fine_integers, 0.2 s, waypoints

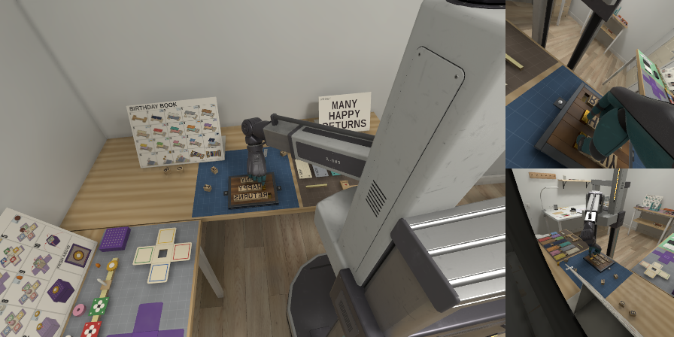R 423 324 48, 12 -5 -99, -98 13 -13, 16, tips 15 23 122, 15 72 123, 6 36 87, -9 31 78, -18 32 70. Base. Camera -271 419 848, 69 -6 -72, -17 -98 -8
42332,32350,4829,-20233,23117,-1798,1585,1531,2297,12198,1494,7173,12286,614,3591,8687,-867,3122,7809,-1820,3197,7008,0,0,0

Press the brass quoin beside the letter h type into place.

42378,32317,4315,-20160,23031,-1760,1588,1539,2290,12200,1474,7177,12284,620,3563,8660,-856,3090,7684,-1774,3239,6996,7,-1,0
